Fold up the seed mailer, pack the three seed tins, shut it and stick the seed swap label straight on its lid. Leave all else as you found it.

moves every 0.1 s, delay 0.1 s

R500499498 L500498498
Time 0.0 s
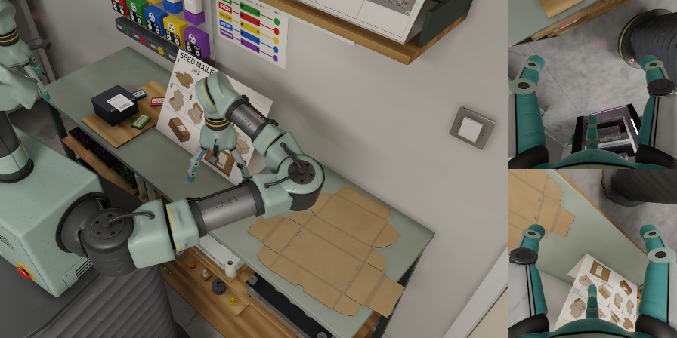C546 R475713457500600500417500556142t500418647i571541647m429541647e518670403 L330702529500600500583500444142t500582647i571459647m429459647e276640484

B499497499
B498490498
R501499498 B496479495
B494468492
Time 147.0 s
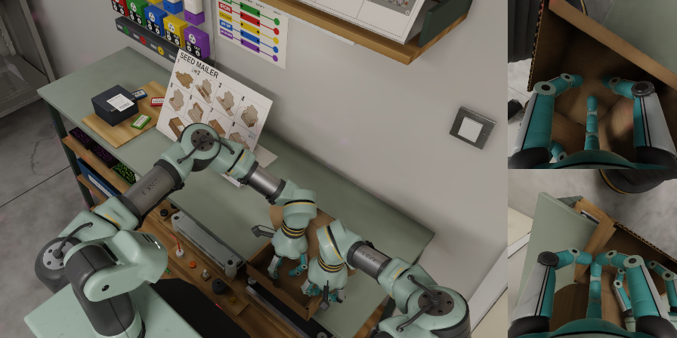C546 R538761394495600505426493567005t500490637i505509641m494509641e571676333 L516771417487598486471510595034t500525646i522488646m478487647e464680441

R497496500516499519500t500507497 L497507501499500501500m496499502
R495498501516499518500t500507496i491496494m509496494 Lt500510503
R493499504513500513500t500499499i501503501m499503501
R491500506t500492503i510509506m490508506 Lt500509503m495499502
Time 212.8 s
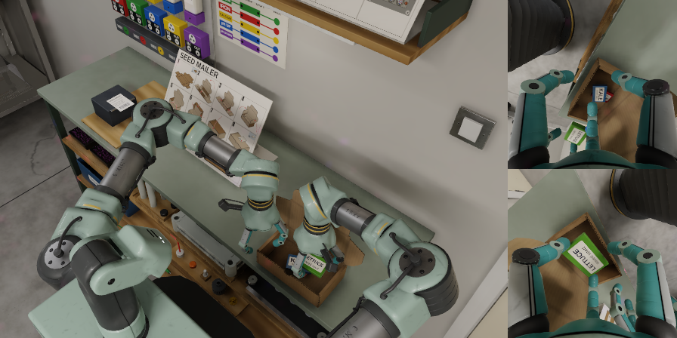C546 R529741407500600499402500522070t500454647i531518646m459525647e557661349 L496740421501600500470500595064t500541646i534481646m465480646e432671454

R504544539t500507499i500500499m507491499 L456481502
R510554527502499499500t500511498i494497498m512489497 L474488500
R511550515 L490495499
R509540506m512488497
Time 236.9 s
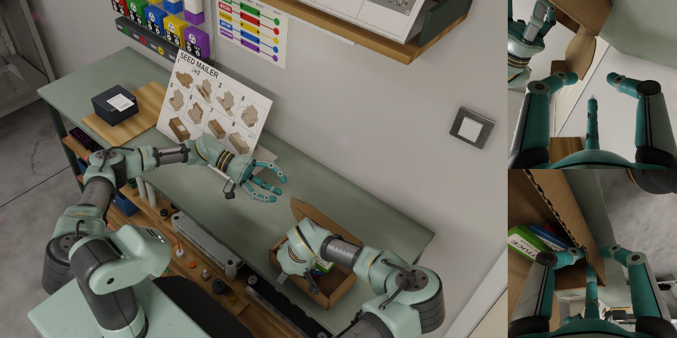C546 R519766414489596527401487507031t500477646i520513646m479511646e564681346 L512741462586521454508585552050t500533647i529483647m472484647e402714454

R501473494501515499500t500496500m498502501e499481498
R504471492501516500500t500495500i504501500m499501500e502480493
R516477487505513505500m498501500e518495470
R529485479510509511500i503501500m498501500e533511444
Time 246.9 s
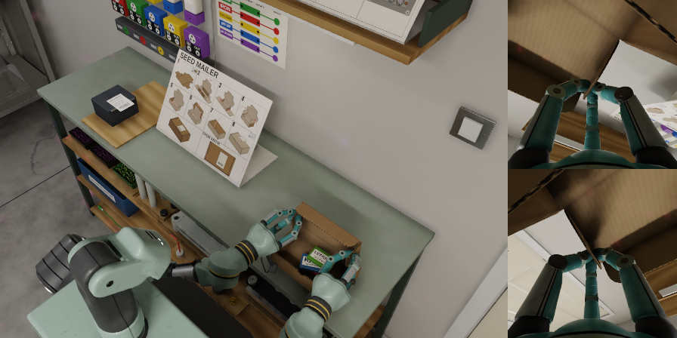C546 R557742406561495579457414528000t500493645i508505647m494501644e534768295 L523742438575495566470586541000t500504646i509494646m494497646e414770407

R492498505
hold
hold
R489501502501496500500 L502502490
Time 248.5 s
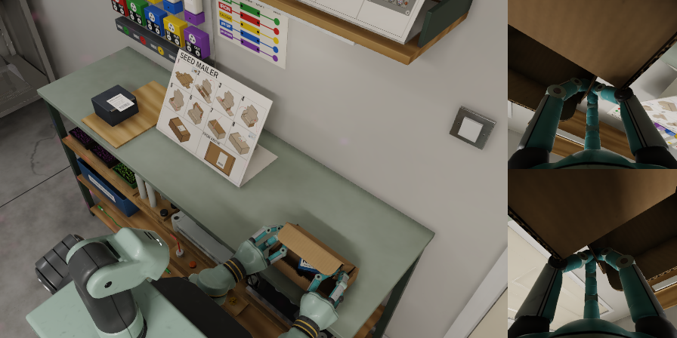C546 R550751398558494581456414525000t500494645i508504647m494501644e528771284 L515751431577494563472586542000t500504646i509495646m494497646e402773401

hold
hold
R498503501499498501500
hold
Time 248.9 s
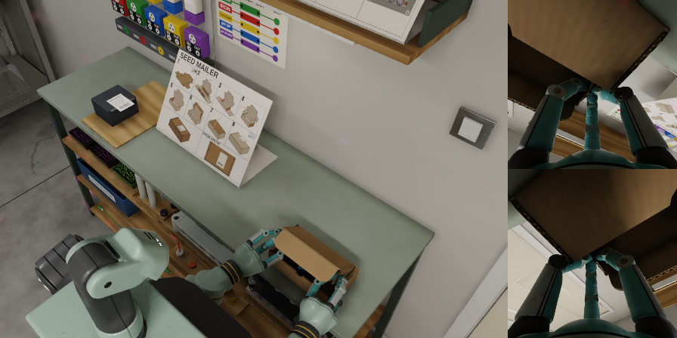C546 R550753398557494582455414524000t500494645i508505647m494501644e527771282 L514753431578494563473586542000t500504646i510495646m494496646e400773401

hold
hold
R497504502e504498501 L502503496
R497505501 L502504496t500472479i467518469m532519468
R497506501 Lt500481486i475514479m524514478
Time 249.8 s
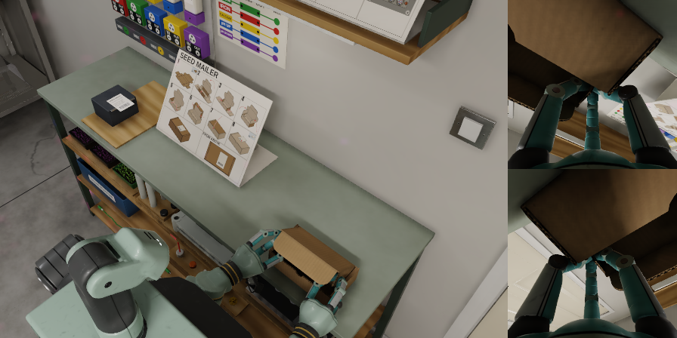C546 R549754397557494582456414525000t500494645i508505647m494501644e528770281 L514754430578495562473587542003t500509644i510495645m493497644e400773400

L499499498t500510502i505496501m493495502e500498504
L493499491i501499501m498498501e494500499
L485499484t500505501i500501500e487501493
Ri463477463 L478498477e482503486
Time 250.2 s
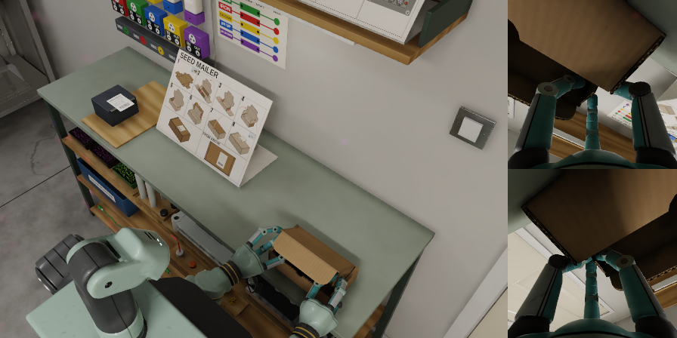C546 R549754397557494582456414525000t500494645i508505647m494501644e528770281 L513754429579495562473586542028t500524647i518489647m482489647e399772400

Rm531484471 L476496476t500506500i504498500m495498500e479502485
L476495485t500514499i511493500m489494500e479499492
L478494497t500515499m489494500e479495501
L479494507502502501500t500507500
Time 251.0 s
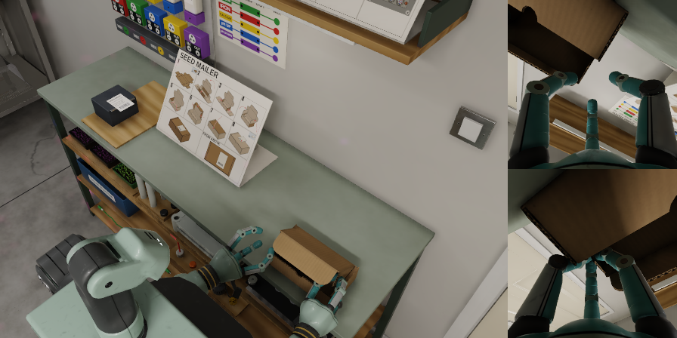C546 R549754397557494582456414525000t500494645i508505647m494501644e528770281 L500751426583495556473584547052t500535647i529483647m471483647e381765407

L488484513510520509500
L496480510510521509500
L503478507510521509500
L508478505511521510500
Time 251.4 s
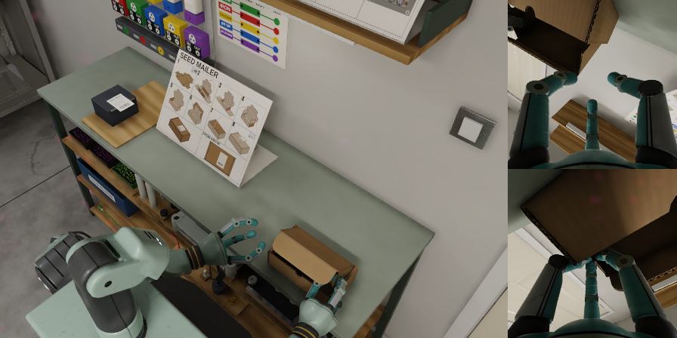C546 R549754397557494582456414525000t500494645i508505647m494501644e528770281 L497747429592498538476577560052t500534647i529483647m470483647e374753421

Ri464477463 L511478503511521510500
L513479502511521510500
L513479502510521510500
L514479501510522510500
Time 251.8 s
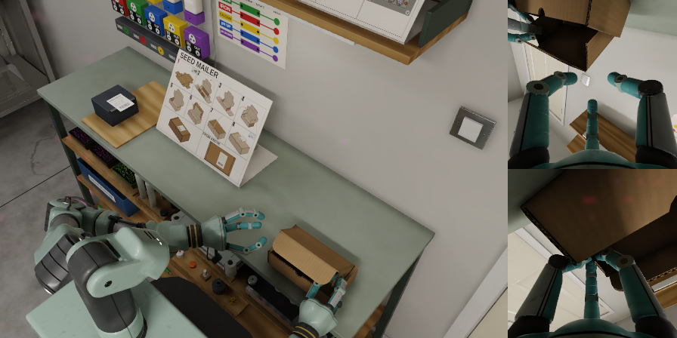C546 R549754397557494582456414525000t500494645i508505647m494501644e528770281 L500741430599505516484567573052t500534647i529483647m470483647e374736436

L514479500510522510500
L516481498511521509500
Ri464476463 L517483496511521509500
L518486493511521509500
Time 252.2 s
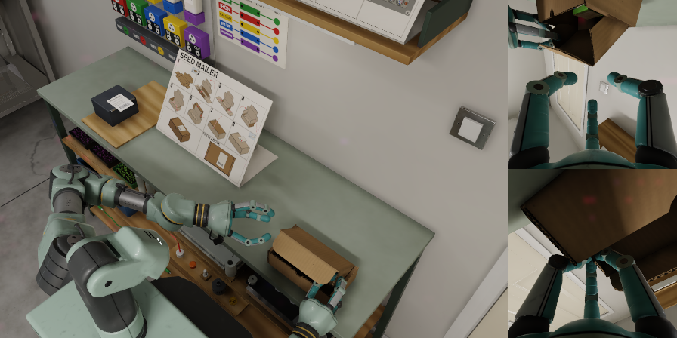C546 R549754397557494582456414525000t500494645i508505647m494501644e528770281 L506735429598517491498556583052t500534647i529483647m470483647e381713450

L519490491510521510500
L519494489511521510500
Rt500527479 L519498487511521510500
L518500487511521510500
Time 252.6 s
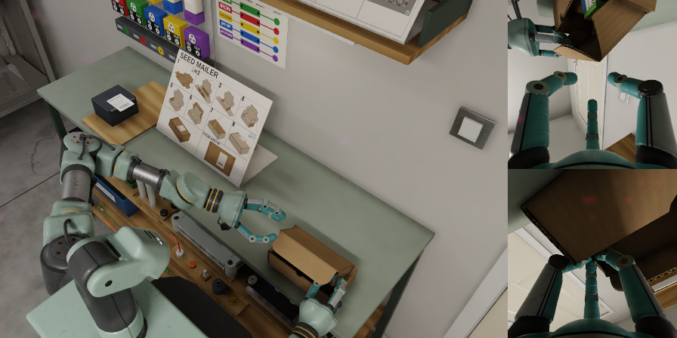C546 R549754397557494582456414525000t500494645i508505647m494501644e528770281 L511732426593527474511548587052t500534647i529483647m470483647e390697456

L518502486511521510500
L518502486511521510500
L518503485511521510500
L518502484511521510500
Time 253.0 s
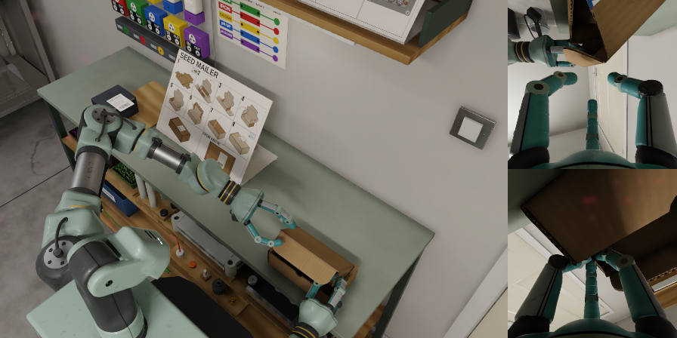C546 R549754397557494582456414525000t500494645i508505647m494501644e528770281 L516734421581540458527539588052t500534647i529483647m470483647e406680458

L518503484511520510500
L518503484509517508500
L518503484507513506500
L517504483
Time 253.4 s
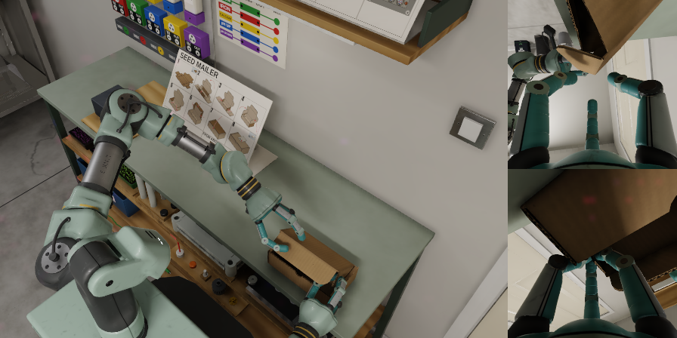C546 R549754397557494582456414525000t500494645i508505647m494501644e528770281 L522735416564554446544532584052t500534647i529483647m470483647e427666454

L516504484502503502500
L511510488
L506513493
L501512497
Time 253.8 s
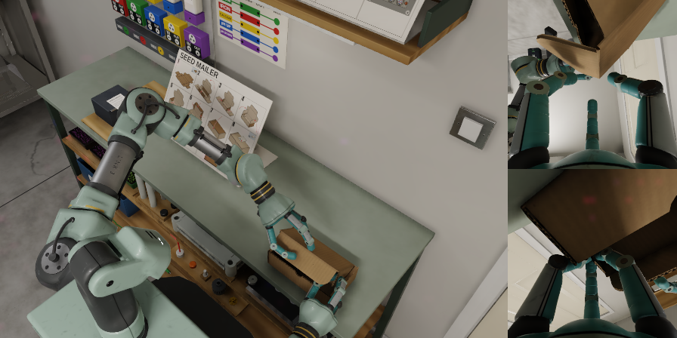C546 R549754397557494582456414525000t500494645i508505647m494501644e528770281 L527738411560557444547531583052t500534647i529483647m470483647e433666453

hold
hold
Li501501500
hold
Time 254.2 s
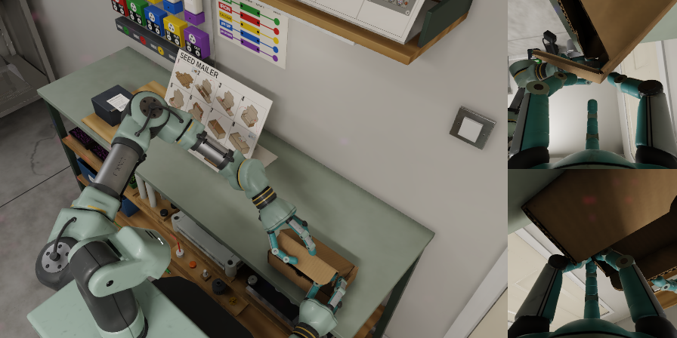C546 R549754397557494582456414525000t500494645i508505647m494501644e528770281 L527740411560557444547531583052t500534647i529482647m470483647e434668453

Ri465476463
hold
hold
L500500501i502501500
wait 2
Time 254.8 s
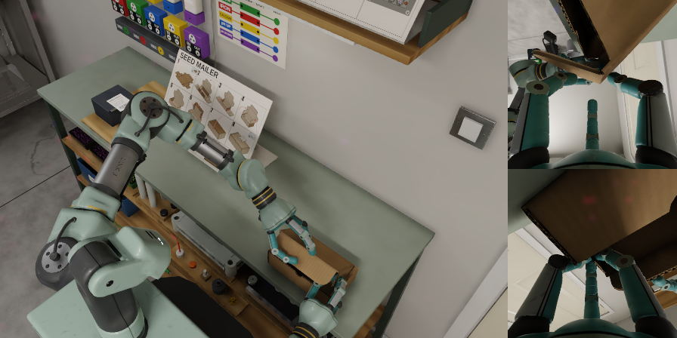C546 R549754397557494582456414525000t500494645i508504647m494501644e528770281 L527740411560557444547532583052t500534647i529483646m470483647e434668453

L499499500
Ri465475464 Li501502500
hold
hold
R498499501t500515491i480486485m518491488 L499502498503503497500
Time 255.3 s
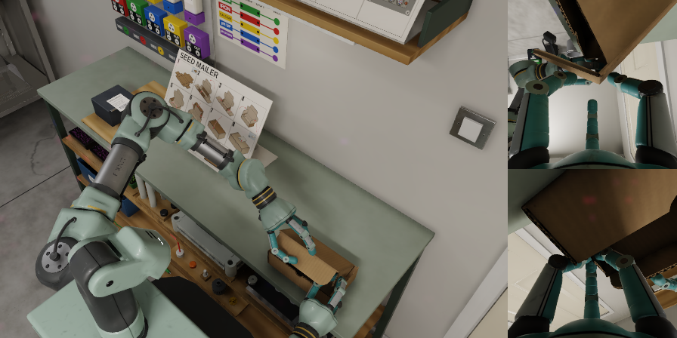C546 R549754397557494582456414525000t500494645i508504647m494501644e528770281 L527741411560557444547532583052t500534647i530483646m470483647e434668453

R498498501t500501500i499500500m501500500 L500504497506504495500
Rt500499500i501501500m499501500 L500504496506504495500
Rt500498500i502501500m498501500
Rt500497499i502501499m497501499 L499500498
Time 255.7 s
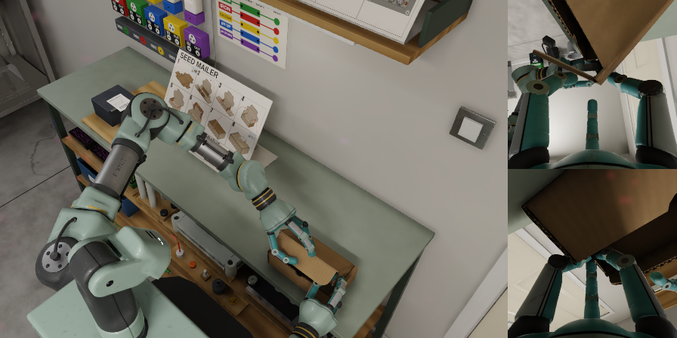C546 R549754397556495582456414525002t500492646i510505648m493502645e528770281 L528742411561557445550526582052t500534647i529483646m470483647e434669453

R497498499t500492500i507504499m493504501 Li501501501
R491498492t500487500i508505499m492506501 Lt500499500
R484498484t500487501i506504499m493506502
R479498477t500490501 Li501500500
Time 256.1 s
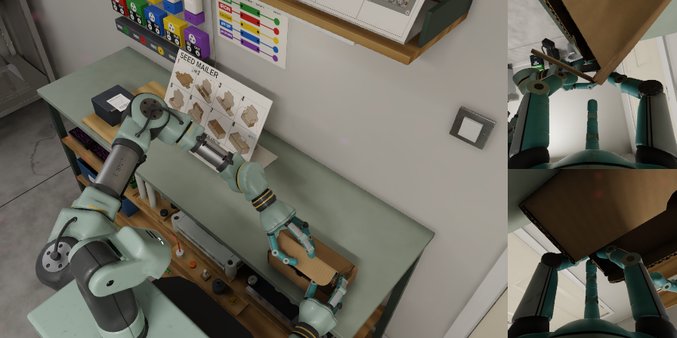C546 R548754397556495583456414525019t500482646i517509647m486507645e527770280 L527742411561557445551525582052t500534647i529484647m470483647e433669453

R477497474t500494500
R483497481t500497500m498501501e478506483
R490497489t500501500m499501501e469509490
Rt500506498i493496497m507497497e461512496
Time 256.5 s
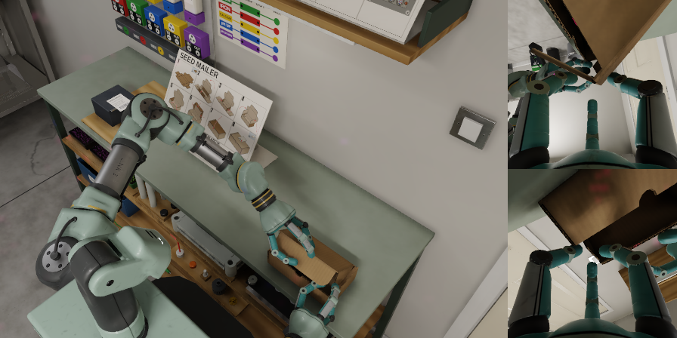C546 R542754390556495583456414525028t500474646i518510646m483509646e523771274 L527742411561557445551525582052t500534647i529483647m470483647e433669453

Rt500515494i481490490m518490490e457513499
R500498498t500520491i476486485m524486484e459511500
R505497492501496496500t500508496i488493492m511494492e482502488
R511496484501490491500t500486504i512508504m488509504e512489472
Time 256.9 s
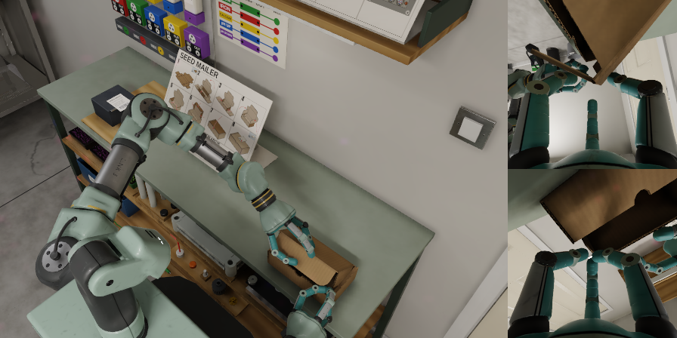C546 R541753389556495583456414525000t500489641i506501640m495501639e508775273 L527742411561557445551525582052t500534647i529483647m470483647e434669453

R517494478501484485500t500472506i528519507m471519507
R520493475501482483500t500471505i530519507m470519507
R523492477501481482500t500482502
R524492481500481482500
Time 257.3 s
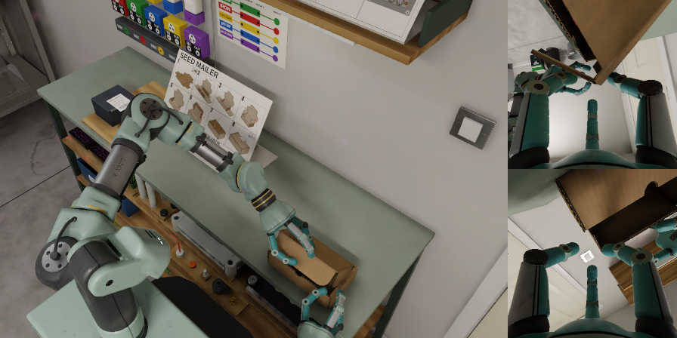C546 R546751383541487590440421515058t500461647i531518647m469518646e519768259 L527742411561557445551525582052t500534647i530483647m470483647e434669453

R526492490499481482500
R528493499498482482500
R528494507498482482500
R528493512498482482500
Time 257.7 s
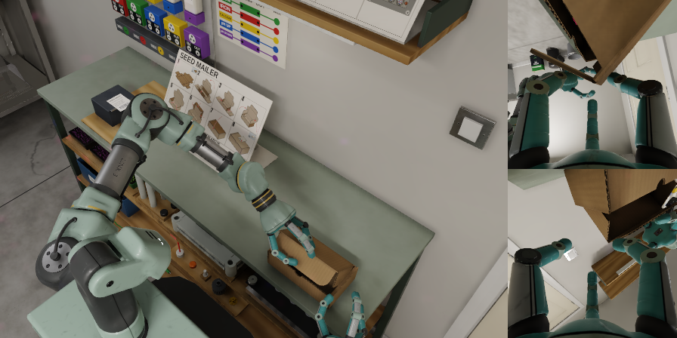C546 R553749380521482596426433504069t500457647i537521647m464521647e521766257 L527742411561557445551525582052t500534647i530483647m470483647e434669453

R526493515498482481500
R526492516497482481500
R526492517497483481500
R525492517496483481500
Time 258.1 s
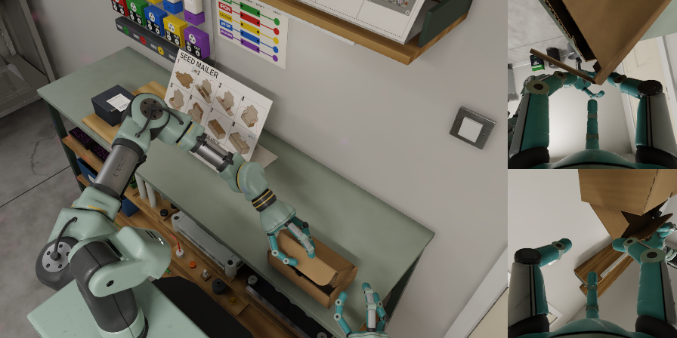C546 R561748385498482598414449489069t500457647i537521647m463521647e529766266 L528742411561557445551525582052t500534647i530483647m470483647e434669453

R523493519495483481500
R521493521495483481500
R518494524494484481500
R514495527494484481500
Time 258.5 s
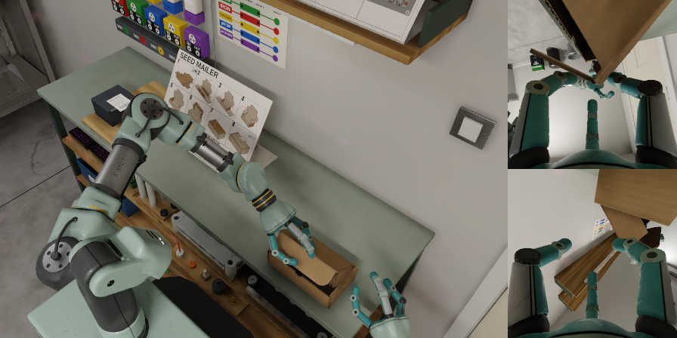C546 R569746392474491596409469473069t500457647i537521647m463521647e548757278 L528742411561557445551525582052t500534647i530483647m470483647e433669453

R509496529492485480500
R504497530492485480500
R500498530491486480500
R497499530491486480500 Li501501499
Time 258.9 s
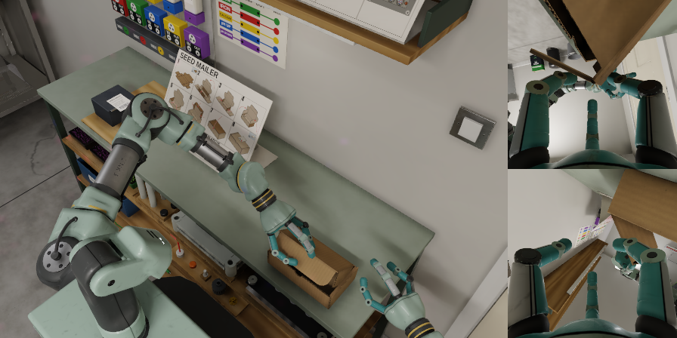C546 R572746401458505590410486459069t500457647i537521647m463521647e560747291 L528742411561557445551525582052t500534647i530483647m470483647e433669453

R495499531490486480500
R494499531489486480500
R494499531488487480500 Li500501500
R494499530488488481500
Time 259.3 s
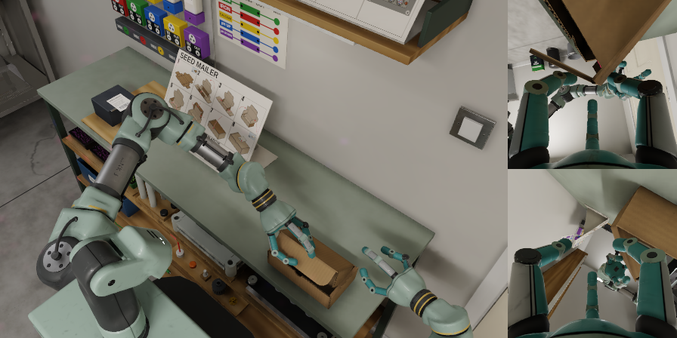C546 R571746410448522583415499447069t500457647i537521647m463521647e565739301 L528742411561557445551525582052t500534647i530483646m470483647e433669453

R493499530487489481500
R493500530486489481500 L499499499i500501501
R492501530485490481500
R490503530485490481500
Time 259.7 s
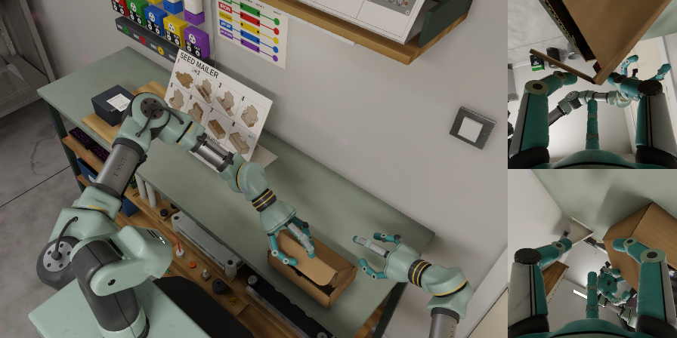C546 R569748421445546569425508435069t500457647i537521647m463521647e570724319 L528742411561557445551525582052t500534647i530483646m470483647e433669453

R488506527484492481500
R485508524483493481500
R483511520481495482500
R481514518481496483500
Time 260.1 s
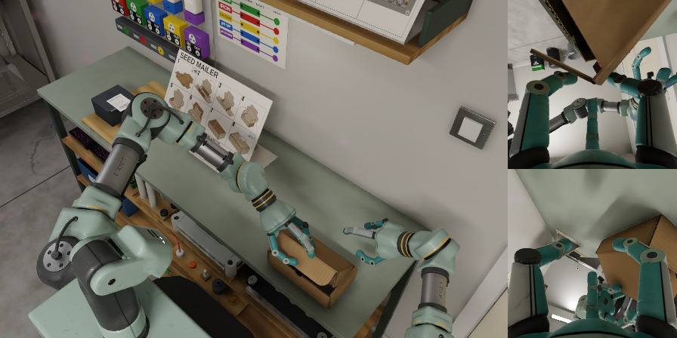C546 R566750428449565556433510427069t500457647i537521647m463521647e569716330 L528742411561557445551525582052t500534647i529483647m470483647e433669453

R480516516480498484500 L499501497503504496500
R479517514480499485500 L498504496507508493500
R480518510484500488500 L498505496508508492500
R481519505
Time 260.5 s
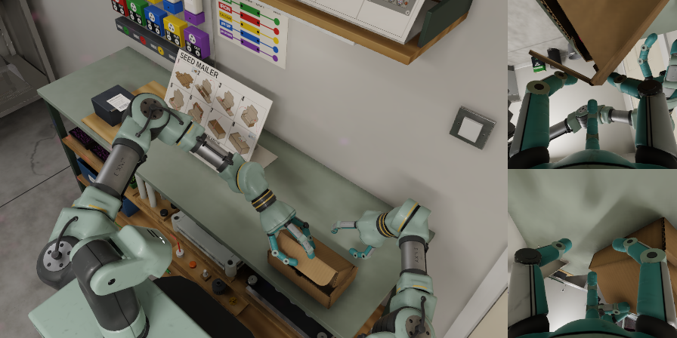C546 R560756434461584538437505423069t500457647i537521647m463521647e564708343 L527742410561557445554521581051t500534647i529483647m470483647e433670454

R483521501
R484521499 Li502501500
R487517498
hold
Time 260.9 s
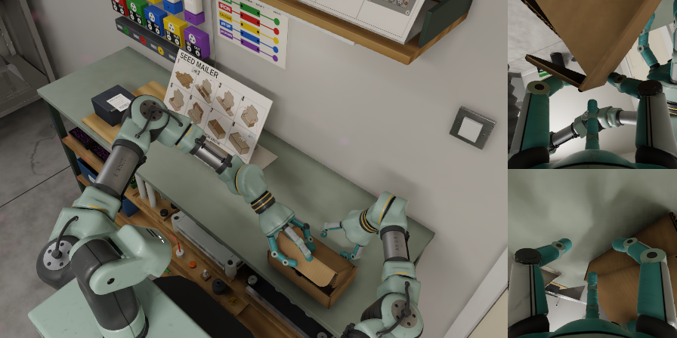C546 R555763435466589531437503422069t500457647i537521647m463521647e560709348 L527743410561557445559514580051t500534647i528483647m470483647e433671454

Li502501500
L500499498i503501500
hold
hold
hold
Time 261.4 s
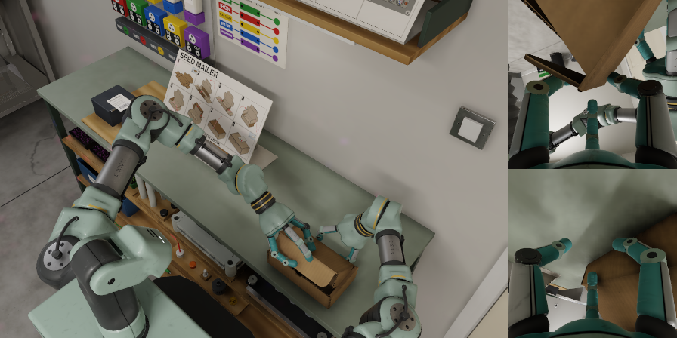C546 R553766435466589531437503422069t500457647i537521647m463521647e560711347 L527743410561557445559514580052t500534647i529483646m470483647e433671454

Lt500500501
R500498498
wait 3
L501503499504504497500t500499500
L501506499508508493500t500499499
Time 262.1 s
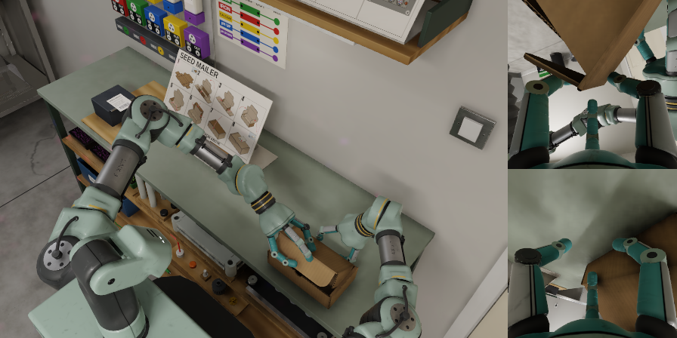C546 R553766435466589531437503422069t500457647i537521647m463521647e560711347 L527743410561557445559514580052t500534647i529483646m470483647e433671454

L502509498512511490500
L503509499512511489500i503501501
L505508502
L506508505503503497500
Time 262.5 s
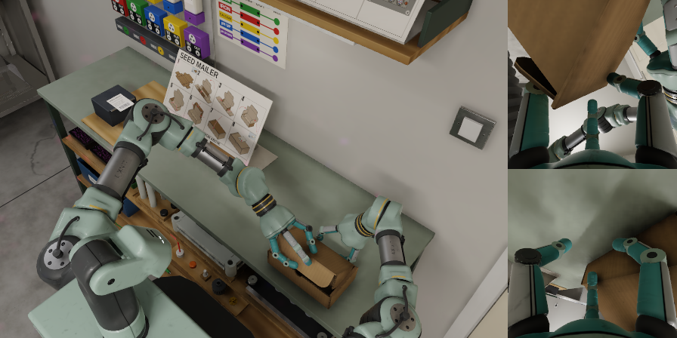C546 R553766435466589531437503422069t500457647i537521647m463521647e560711347 L528746410561557445568498573052t500533646i530482647m470483647e433675454

L507508508499499501500t500501500
L508508509497497503500
L507508508495494505500
L506508507494493506500i502503501
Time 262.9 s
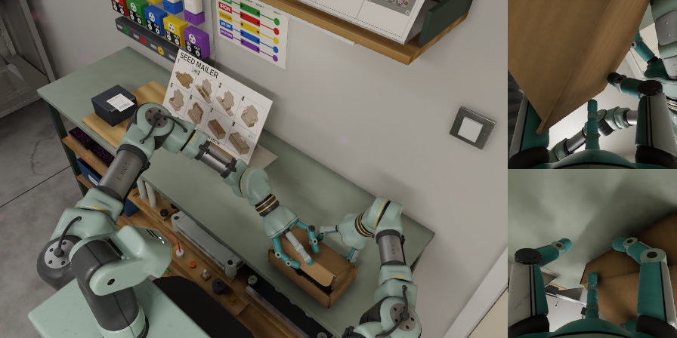C546 R553766435466589531437503422069t500457647i537521647m463521647e560710347 L530749412560557444567502574052t500534646i529481647m470483647e435678454

Ri500501499 L503509503i502503500
L500509500499498501500i502504500
L497509497
L496508496i499506499
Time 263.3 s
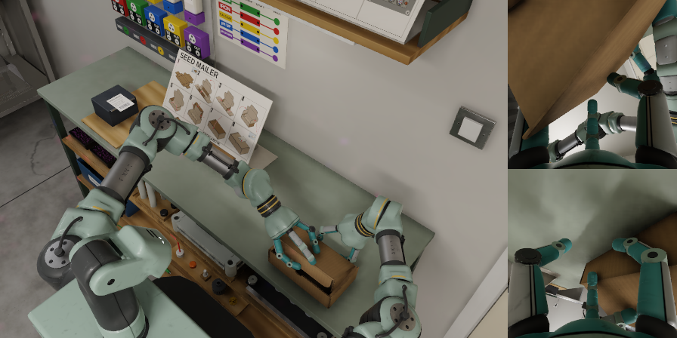C546 R553766435466589531437503422069t500457647i537521646m463521647e560710348 L531751413561557445564506577054t500533646i533481648m470483647e436680454

Ri501502500
Lt500501501i497506499
Li496506499
Li496506498
